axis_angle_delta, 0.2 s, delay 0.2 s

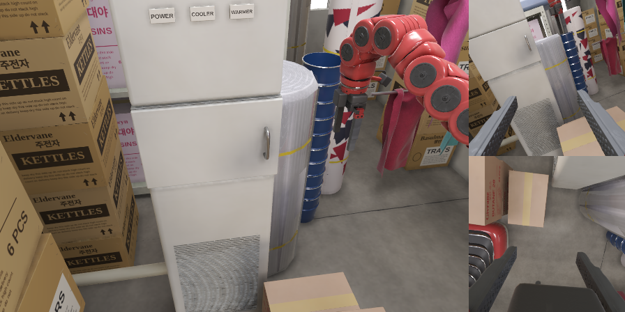R 428 -571 1015, 0 0 -100, 0 -100 0, 80. L 646 10 957, -14 -99 -7, -96 15 -24, 80. Camera 825 139 1511, -12 -80 -59, -99 15 -1

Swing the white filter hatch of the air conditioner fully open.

right position: 0.0 0.0 -2.6; rotation: -0.42 -0.90 0.10 0.1
left position: -0.1 0.0 -2.7; rotation: -0.45 -0.89 -0.06 0.1
